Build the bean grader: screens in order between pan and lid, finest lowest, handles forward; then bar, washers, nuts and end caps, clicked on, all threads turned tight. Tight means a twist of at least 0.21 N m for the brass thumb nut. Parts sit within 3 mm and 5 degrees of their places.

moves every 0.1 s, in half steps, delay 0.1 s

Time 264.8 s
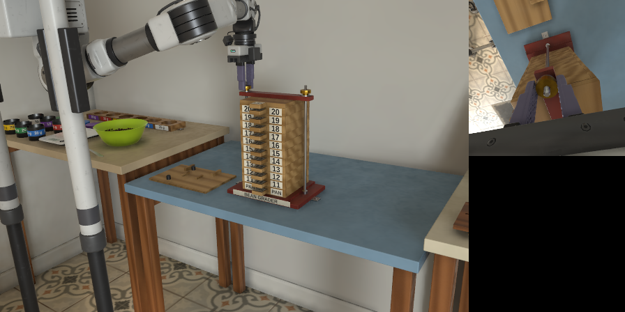C518 R507557594500600500564500577028e477506508

R500500500500510500500
R500500500500516500500
R500500500500512500500
hold
hold
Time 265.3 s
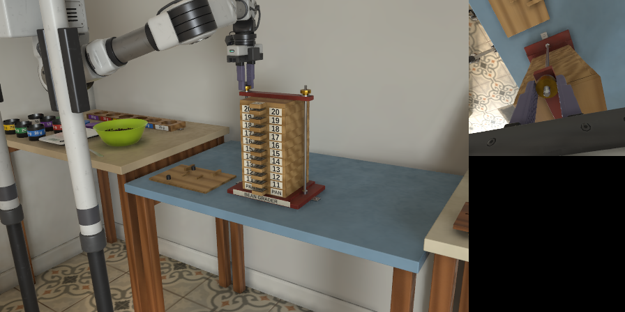C518 R507557594500600500570500571027e477506508

R500500500500524500500e496488501
R500500500500546500500
R502500499500540500500
hold
hold
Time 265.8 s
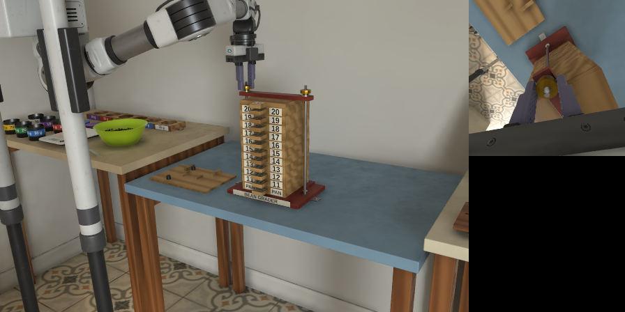C518 R507557594500600501583500555028e476504508

hold
R500500500500504500514
hold
hold
hold
R500500500
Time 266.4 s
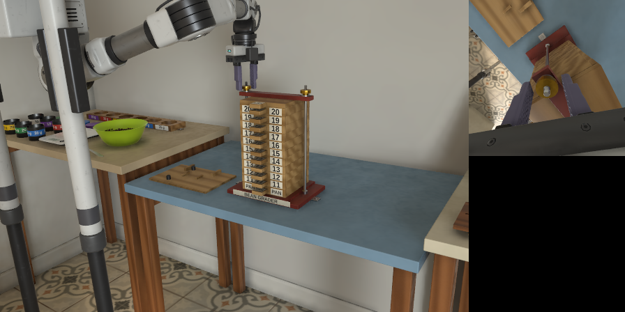C518 R507557594500600501584500554042e476504508

hold
R500488500
R500468500
R502454499500498500500
R507450495500494500500
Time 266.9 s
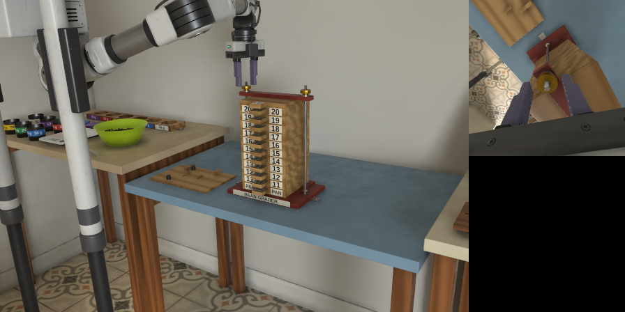C518 R507552594500600501584500554042e475502508

R521448486498490501500e491474503
R541442473500486500500
R561448457500482500500
R577462443500480500500
R584478438500480500500
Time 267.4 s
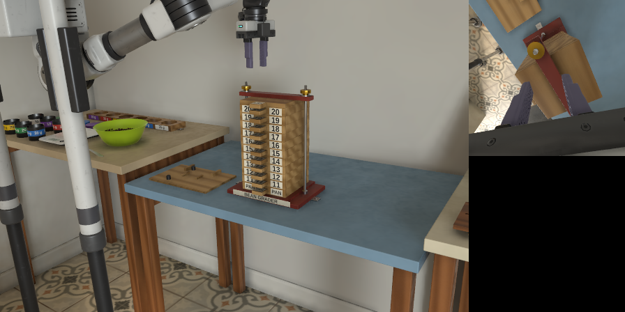C518 R519538585500600501576500565042e474499508

R588492437500480500500e504510501
R588506437500480500500e509512507
R584520438498478501500e510520509
R576536445497478499500e513528508
R565552456499480498500e515532505
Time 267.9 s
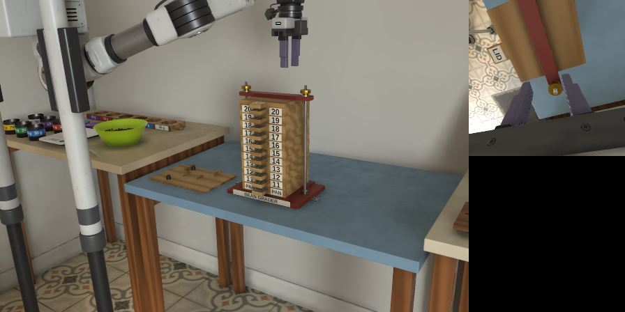C518 R541541569499600500562501578042e476504509

R546558469500486500500e508532497
R524556483500490500500
R509550495
R500548500499498498500
R498536501500476500500
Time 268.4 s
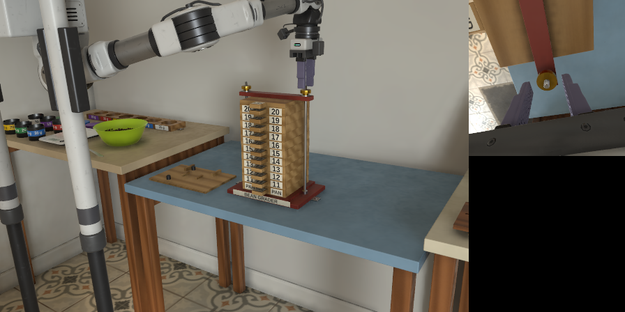C518 R548555564500600500556500583042e478512508

R500518500502436499500e502510495
R500504500503406501500e502504499
R498498501501396502500
R499500503501394502500
R501502502501394502500e500508500
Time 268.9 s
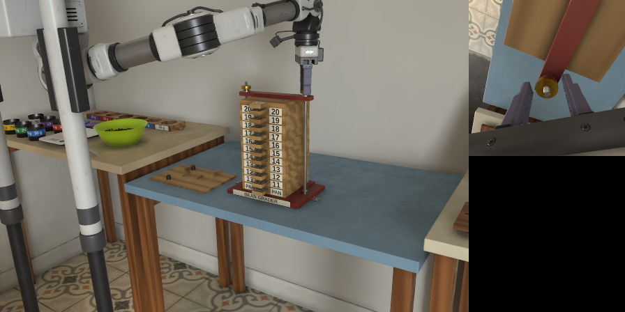C518 R547557564499600500482500598042e479515507

R502500499503394501500
R500498500502394499500e499500496
R500500500500394500500
R500500500501394502500
R500500500501394502500e503506501
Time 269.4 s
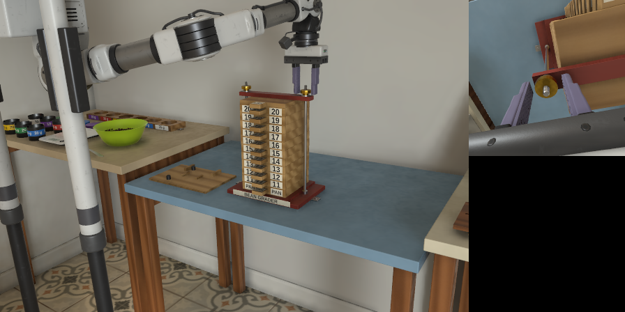C518 R548557564500600500409500541042e479516507

R500500500501394502500
R500500500501394502500e501504502
R500500500503394501500
R500500500503394501500e499502498
R500500500500394500500
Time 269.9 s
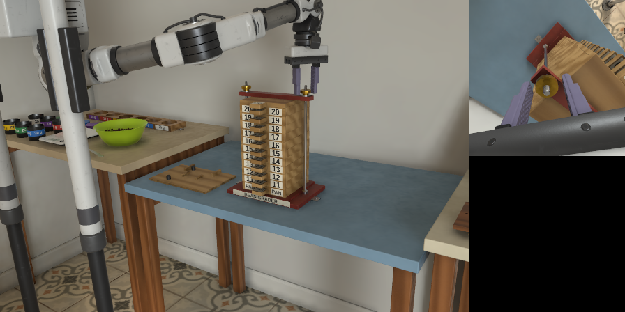C518 R548557564499600500414500449042e480518507

R500500500500394500500
R500500500501392502500e500502500
R500500500501394502500
R500500500503394501500
R500500500503394501500e503504501
